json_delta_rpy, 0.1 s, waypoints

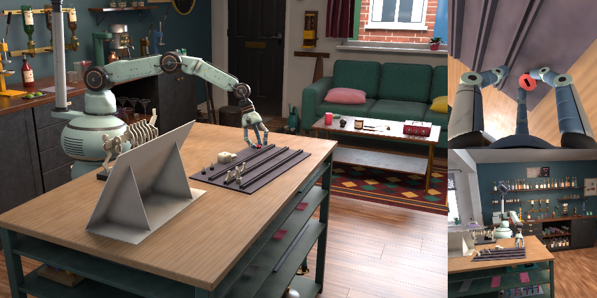R 141 -767 30, -9 -39 -92, 18 90 -40, 42, tips 0 -34 146, 20 12 146, -27 14 148. Base. Camera -1714 -1543 683, 84 43 -32, 46 -89 0

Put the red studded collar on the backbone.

{"arm": {"position": {"x": 0.0, "y": 0.0, "z": 3.0}, "rotation": {"roll": 0.4, "pitch": -0.4, "yaw": -0.6}, "grip": 0.19, "thumb": {"thumb_x": 0.0, "thumb_y": 0.2, "thumb_z": 0.0}, "index": {"index_x": -4.0, "index_y": 0.2, "index_z": -1.4}, "middle": {"middle_x": 3.7, "middle_y": -0.7, "middle_z": -1.4}}, "base": {"forward": -0.2, "left": 0.0, "turn_left": 0.0}}
